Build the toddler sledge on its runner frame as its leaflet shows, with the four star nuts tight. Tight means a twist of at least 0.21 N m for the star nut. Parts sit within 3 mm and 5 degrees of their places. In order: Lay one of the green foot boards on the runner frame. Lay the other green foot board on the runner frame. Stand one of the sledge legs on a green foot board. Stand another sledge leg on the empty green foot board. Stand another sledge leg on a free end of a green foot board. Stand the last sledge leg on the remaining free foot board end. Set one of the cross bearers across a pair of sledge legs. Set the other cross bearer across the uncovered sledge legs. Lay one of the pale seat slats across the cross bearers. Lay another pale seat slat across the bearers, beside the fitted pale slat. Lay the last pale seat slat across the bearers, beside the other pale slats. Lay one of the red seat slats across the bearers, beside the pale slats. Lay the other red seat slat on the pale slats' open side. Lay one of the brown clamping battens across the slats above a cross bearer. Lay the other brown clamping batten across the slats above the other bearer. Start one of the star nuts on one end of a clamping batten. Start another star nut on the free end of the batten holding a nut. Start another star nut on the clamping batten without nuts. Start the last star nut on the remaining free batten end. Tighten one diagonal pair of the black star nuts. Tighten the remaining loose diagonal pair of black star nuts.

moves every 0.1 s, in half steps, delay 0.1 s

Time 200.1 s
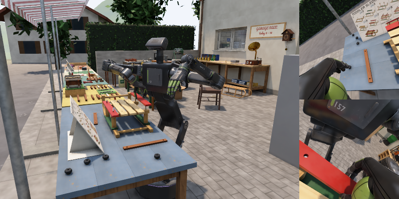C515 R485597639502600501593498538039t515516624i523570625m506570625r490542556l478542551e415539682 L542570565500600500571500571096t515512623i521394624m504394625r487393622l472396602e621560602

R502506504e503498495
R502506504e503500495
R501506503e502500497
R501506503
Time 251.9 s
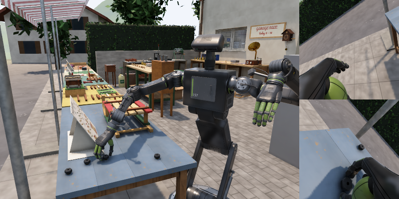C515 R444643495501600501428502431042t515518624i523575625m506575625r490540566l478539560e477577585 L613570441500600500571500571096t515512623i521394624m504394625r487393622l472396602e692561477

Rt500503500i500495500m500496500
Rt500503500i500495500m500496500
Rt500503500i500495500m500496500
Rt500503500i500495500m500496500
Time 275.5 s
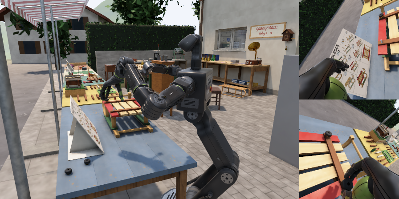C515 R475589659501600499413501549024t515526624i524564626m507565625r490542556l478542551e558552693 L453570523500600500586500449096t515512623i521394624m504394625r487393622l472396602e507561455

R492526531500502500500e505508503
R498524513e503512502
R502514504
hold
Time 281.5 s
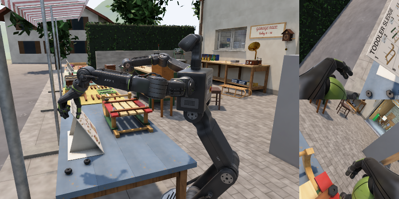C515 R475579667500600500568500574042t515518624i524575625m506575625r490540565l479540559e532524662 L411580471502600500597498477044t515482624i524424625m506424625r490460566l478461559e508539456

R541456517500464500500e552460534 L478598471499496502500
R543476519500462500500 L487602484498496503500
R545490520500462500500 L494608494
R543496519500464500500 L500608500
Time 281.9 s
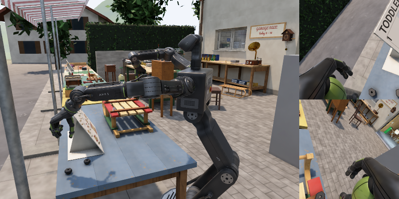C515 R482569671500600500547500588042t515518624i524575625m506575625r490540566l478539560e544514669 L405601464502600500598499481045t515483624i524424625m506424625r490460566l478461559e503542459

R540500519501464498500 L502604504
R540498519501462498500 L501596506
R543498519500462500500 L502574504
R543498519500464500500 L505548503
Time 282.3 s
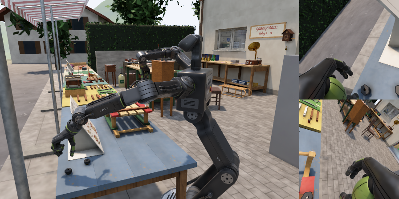C515 R491568675500600501520499598042t515518624i524575625m506575625r490540566l478539560e557513679 L405623463501600500598499482045t515483624i524424625m506424625r490460566l478461559e498547462

R543500519498464499500e562502533 L504522505
R543498519500462500500
R542498520500462500500 L503496502
R542500520500462500500
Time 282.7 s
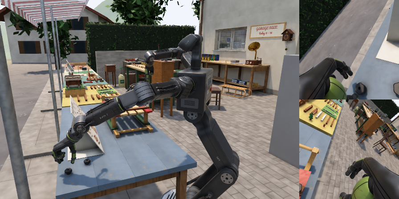C515 R499568679500600500492500600042t515518624i524575625m506575625r490540566l478539560e571514687 L405630464501600500598499482045t515483624i524424625m506424625r490460566l478461559e496549463

R542500520500464500500
R543500519500464500500
R541498517500462500500
R541498517500462500500
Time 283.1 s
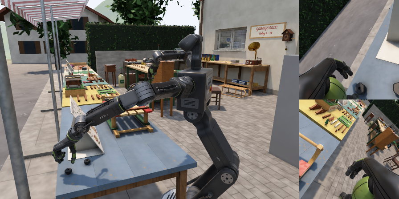C515 R508568683500600500465500594042t515518624i524575625m506575625r490540566l478539560e586519693 L405630464501600500598499482045t515483624i524424625m506424625r490460566l478461559e496549463

R542498520500464500500
R542500520500464500500
R543500519500462500500
R543498519500462500500
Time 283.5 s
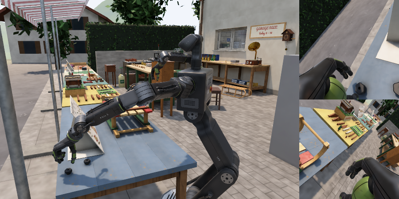C515 R516568687500600500441500580042t515518624i524575625m506575625r490540566l478539560e602529697 L405630464501600500598499482045t515483624i524424625m506424625r490460566l478461559e496549463

R543500519500462500500
R542500520500462500500
R540500519500462500500
R540498519500464500500
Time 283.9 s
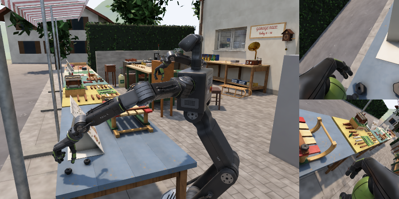C515 R525568691500600500420500560042t515518624i524575625m506575625r490540566l478539560e616542698 L405630464501600500598499482045t515483624i524424625m506424625r490460566l478461559e495549464

R538498518500466500500
R533500515500470500500
R523504508500480500500
R514508504500488500500
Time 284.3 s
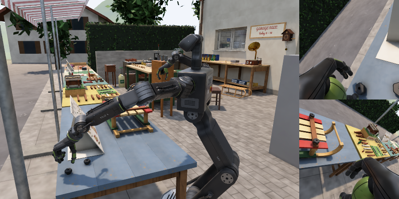C515 R532568694500600500408500539042t515518624i524575625m506575625r490540566l478539560e624551696 L405630464501600500598499482045t515483624i524424625m506424625r490460566l478461559e495549464

R508506503
hold
hold
hold
hold
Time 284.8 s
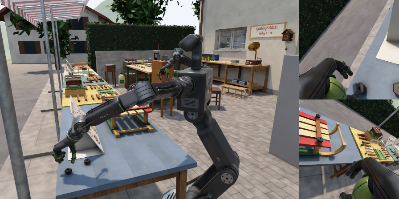C515 R534570695500600500406500534042t515518624i524575625m506575625r490540566l478539560e626553695 L405630464501600500598499482045t515483624i524424625m506424625r490460566l478461559e495549464

L504496501
L506494502
hold
hold
hold
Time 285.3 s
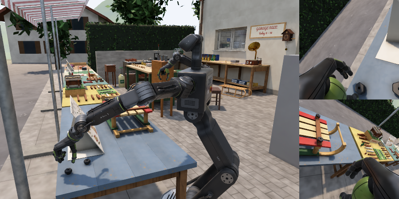C515 R534570695500600500406500534042t515518624i524575625m506575625r490540566l478539560e626553695 L406629464500600500598500482045t515483624i524424625m506424625r490460566l478461559e496549463

L502512501
L503526502501502498500
L503532502
L503524499e475486527
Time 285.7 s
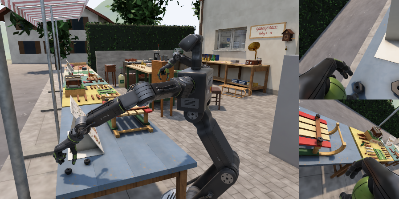C515 R534570695500600500406500534042t515518624i524575625m506575625r490540566l478539560e626553695 L406633464501600501598499481045t515483624i524424625m506424625r490460566l478461559e495549464

L503512499499500502500e483488518
hold
hold
L503496499
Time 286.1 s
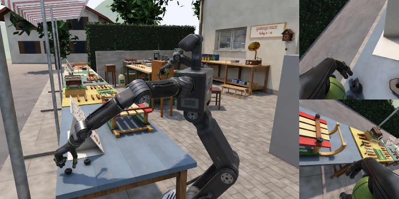C515 R534570695500600500406500534042t515518624i524575625m506575625r490540566l478539560e626553695 L406636464501600500598499481045t515483624i524424625m506424625r490460566l478461559e491547468

hold
hold
L502484501
L503470499
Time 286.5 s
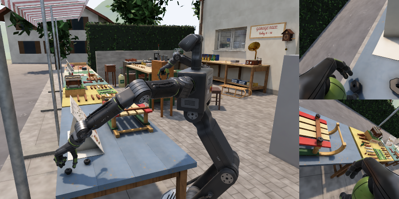C515 R534570695500600500406500534042t515518624i524575625m506575625r490540566l478539560e626553695 L406636464501600501598499481045t515483624i524424625m506424625r490460566l478461559e491547468

L503456499e516482487
L503450499e518486483
L503452499e519484486
L503464499e514490490
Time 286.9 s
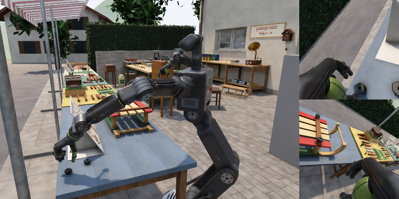C515 R534570695500600500406500534042t515518624i524575625m506575625r490540566l478539560e626553695 L406627464501600501598499481045t515483624i524424625m506424625r490460566l478461559e494544466

L503478499
L503490499
hold
L502498501
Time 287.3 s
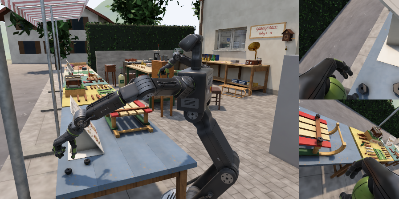C515 R534570695500600500406500534042t515518624i524575625m506575625r490540566l478539560e626553695 L406624464501600501598499481045t515483624i524424625m506424625r490460566l478461559e496542464

hold
L502498501
L502508501
L502522501
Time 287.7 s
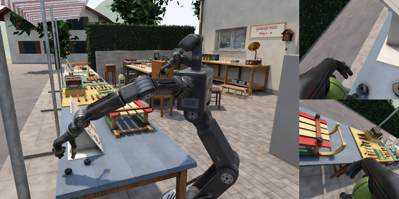C515 R534570695500600500406500534042t515518624i524575625m506575625r490540566l478539560e626553695 L406624464501600501598499481045t515483624i524424625m506424625r490460566l478461559e496542464

L502540501
L502554501
L503554502e474518521
L503532502e480502520
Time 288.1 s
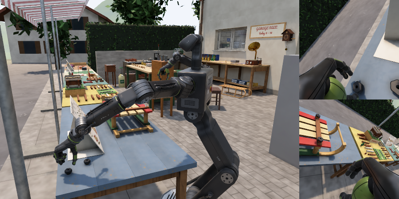C515 R534570695500600500406500534042t515518624i524575625m506575625r490540566l478539560e626553695 L406634464501600501598499481045t515483624i524424625m506424625r490460566l478461559e494547465

hold
hold
L503496499
hold
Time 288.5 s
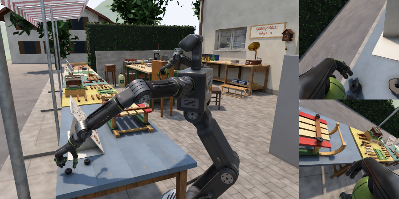C515 R534570695500600500406500534042t515518624i524575625m506575625r490540566l478539560e626553695 L406637464501600500598499481045t515483624i524424625m506424625r490460566l478461559e491547468

hold
L502486501
L502472501
L503458499e515482488
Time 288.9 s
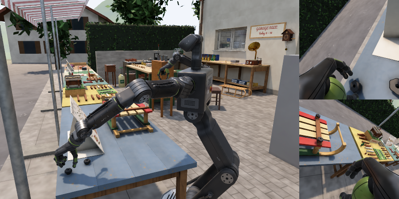C515 R534570695500600500406500534042t515518624i524575625m506575625r490540566l478539560e626553695 L406635464501600501598499481045t515483624i524424625m506424625r490460566l478461559e491547468

L504450498e520482484
L504452498e519482486
L503460499e517486489
L502476501e510496492
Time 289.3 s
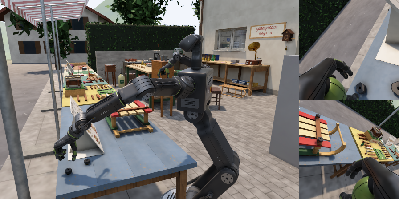C515 R534569695500600500406500534042t515518624i524575625m506575625r490540566l478539560e626553695 L406626464501600501598499481045t515483624i524424625m506424625r490460566l478461559e495543465

L502490501
hold
hold
L502510501
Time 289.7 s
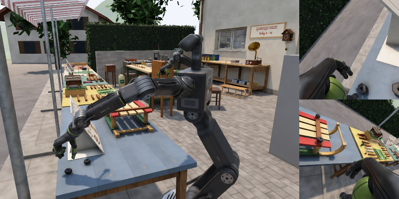C515 R534570695500600500406500534042t515518624i524575625m506575625r490540566l478539560e626553695 L406624464501600501598499481045t515483624i524424625m506424625r490460566l478461559e496542464

L502524501
L503542499
L500554500
L502552501e474518521
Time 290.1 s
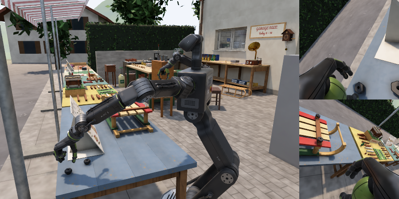C515 R534570695500600500406500534042t515518624i524575625m506575625r490540566l478539560e626553695 L406631464501600501598499481045t515483624i524424625m506424625r490460566l478461559e494545465

L502528501e481498521
hold
hold
L504496501
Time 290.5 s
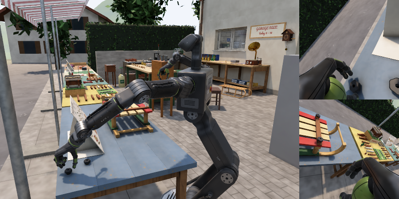C515 R534570695500600500406500534042t515518624i524575625m506575625r490540566l478539560e626553695 L406637464501600500598499481045t515483624i524424625m506424625r490460566l478461559e491547468

hold
hold
hold
L502484501
L503468499e511486490
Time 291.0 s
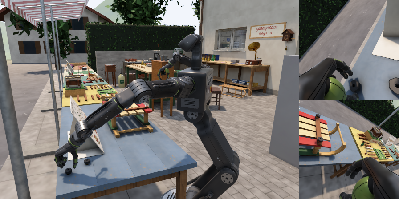C515 R534570695500600500406500534042t515518624i524575625m506575625r490540566l478539560e626553695 L406637464501600501598499481045t515483624i524424625m506424625r490460566l478461559e491547468

L503456499e518480488
L504450498e519480486
L503452499e518482488
L503464499e514490490
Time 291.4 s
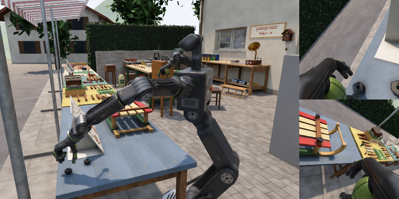C515 R534570695500600500406500534042t515518624i524575625m506575625r490540566l478539560e626553695 L406629464501600501598499481045t515483624i524424625m506424625r490460566l478461559e494544466

L503478499e509494494
Le501498498
hold
hold
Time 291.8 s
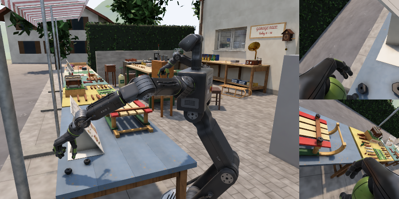C515 R534570695500600500406500534042t515518624i524575625m506575625r490540566l478539560e626553695 L407624464501600501598499481045t515483624i524424625m506424625r490460566l478461559e496542464

L500510500
L499524502
L502542501
L502552501
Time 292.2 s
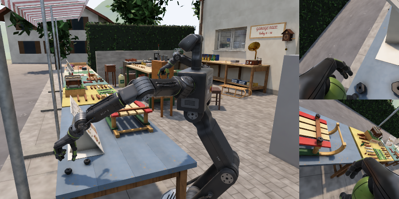C515 R534570695500600500406500534042t515518624i524575625m506575625r490540566l478539560e626553695 L406628464501600501598499481045t515483624i524424625m506424625r490460566l478461559e495544465

L502552501e479516522
L502528501e480502520
hold
hold
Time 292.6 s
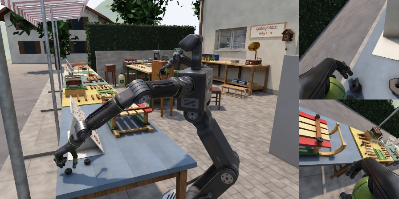C515 R534570695500600500406500534042t515518624i524575625m506575625r490540566l478539560e626553695 L406637464501600500598499481045t515483624i524424625m506424625r490460566l478461559e491547468

hold
L503498499
hold
L502496501
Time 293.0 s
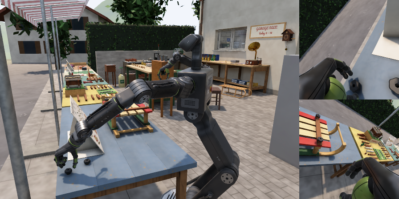C515 R534570695500600500406500534042t515518624i524575625m506575625r490540566l478539560e626553695 L406637464501600501598499481045t515483624i524424625m506424625r490460566l478461559e491547468

L502484501
L503468499e511486490
L503456499e518480488
L504450498500498500500e516480487
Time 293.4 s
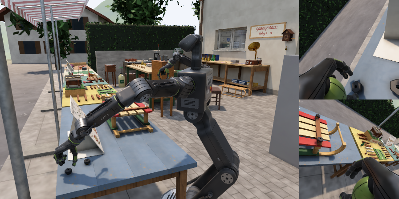C515 R534570695500600500406500534042t515518624i524575625m506575625r490540566l478539560e626553695 L406633464501600501598499481045t515483624i524424625m506424625r490460566l478461559e492546467

L503454499e513486487
L503464499e514490490
L503478499e507496493
hold
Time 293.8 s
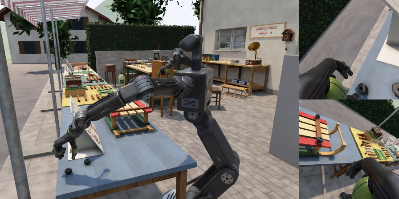C515 R534570695500600500406500534042t515518624i524575625m506575625r490540566l478539560e626553695 L406624464501600501598499482045t515483624i524424625m506424625r490460566l478461559e495542465

L502496501
hold
L502498501
R503510499e500512500 L502508501e499510502
R503526499e500528500 L502524501e499526502
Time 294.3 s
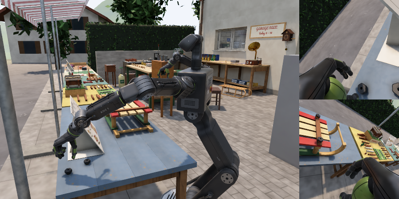C515 R534570695500600500406500534042t515518624i524575625m506575625r490540566l478539560e626553695 L406625464501600501598499482045t515483624i524424625m506424625r490460566l478461559e496542464

R504538501e500542500 L503538499e500540500
R503540502e500544500 L503538499e500544500
R502532501e499536502 L503530499e500536500
R502518501 L502516501e500518500
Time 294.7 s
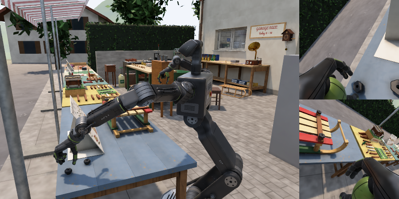C515 R534578695500600500406500534042t515518624i524575625m506575625r490540566l478539560e626561695 L407633464501600501598499482045t515483624i524424625m506424625r490460566l478461559e496550464

Le500504500
R502500501
hold
hold
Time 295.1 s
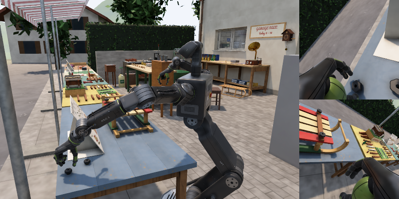C515 R534580695500600500406500534042t515518624i524575625m506575625r490540566l478539560e626563695 L406634464501600501598499482045t515483624i524424625m506424625r490460566l478461559e496552464

L500506500
L500516500
L500528500
L501532498500502500500
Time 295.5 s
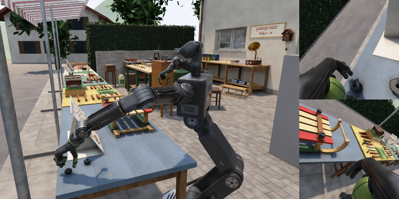C515 R534580695500600500406500534042t515518624i524575625m506575625r490540566l478539560e626563695 L406637464501600501598499482045t515483624i524424625m506424625r490460566l478461559e495553465

L501528498
L502518501
L502508501
hold
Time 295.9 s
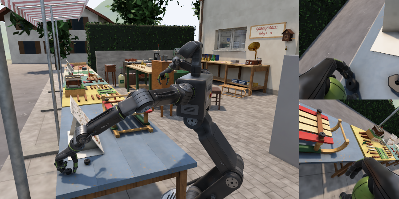C515 R534580695500600500406500534042t515518624i524575625m506575625r490540566l478539560e626563695 L406643464501600501598499481045t515483624i524424625m506424625r490460566l478461559e493557466

hold
Lt500495500i500505500m500504500
hold
Lt500495500i500505500m500504500
Lt500496500i500505500m500504500
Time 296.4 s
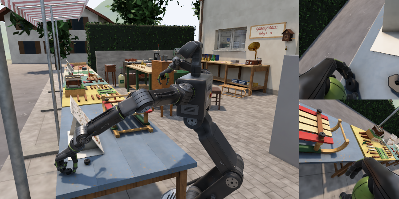C515 R534580695500600500406500534042t515518624i524575625m506575625r490540566l478539560e626563695 L406643464501600501598499481038t515480624i524427625m506426625r490460566l478461559e493557466

Li500505500m500504500
Lt500497500i500505500m500504500
Lt500496500i500505500m500504500
Lt500501500i499500500m500504500
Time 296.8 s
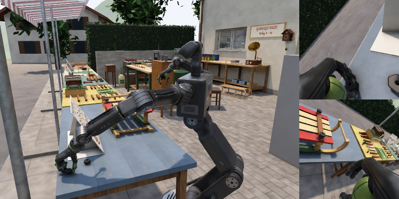C515 R534580695500600500406500534042t515518624i524575625m506575625r490540566l478539560e626563695 L406643464501600501598499481030t515476624i524433626m506431625r490460566l478461559e493557466

Lm500501500
Lt501488497i499507498m500504498r500499499l501500499
Lt502476494i499513497m500508497r500500497l501500497
Lt502476494i499512497
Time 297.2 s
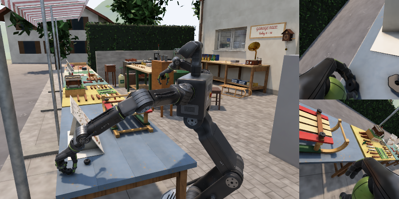C515 R534580695500600500406500534042t515518624i524575625m506575625r490540566l478539560e626563695 L406643464501600501598499481028t515476624i523434625m506433625r490460566l479461559e493557466

L502494501m500509497r500500497l501500497
L502482501i498512496m500510496r500500497l501500498
L502464501t502478493i498513496r500500497l500500498
L503436499t502477493m499511496r500500497l500500498
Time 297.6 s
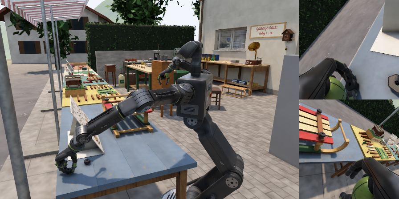C515 R534580695500600500406500534042t515518624i524575625m506575625r490540566l478539560e626563695 L406641464501600501598499481025t515474624i524435626m507433625r491460562l479461556e494557465

L503412499i498513496r500500497l500500498
L503396499t503475492i498514496m499512496l500499498
L503390499t503472490i498516495m500513495r499499498l500499498
L503388499501498498500t503470489
